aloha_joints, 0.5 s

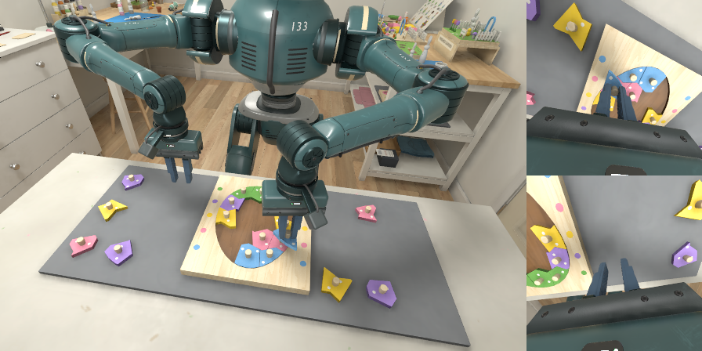R joints 94 43 -100 111 -90 82 -120, 422 -161 87, 0 0 -100, 12 -99 0, 24. L joints 89 25 -94 80 -89 85 -112, 529 111 86, 0 0 -100, 24 -97 0, 12. Torso joints 308. Base. Camera 885 113 529, -75 -12 -65, -19 98 4
[1.559, 0.441, -1.644, 1.388, -1.562, 1.492, -1.954, 0.11, 1.640, 0.758, -1.745, 1.936, -1.570, 1.434, -2.091, 0.22, 0.308, 0.000, 0.000, 0.000]

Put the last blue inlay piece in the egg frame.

[1.526, 0.068, -1.633, 1.005, -1.565, 1.486, -2.150, 0.00, 1.602, 1.171, -1.767, 2.013, -1.632, 1.420, -2.155, 0.22, 0.308, 0.000, 0.000, 0.000]
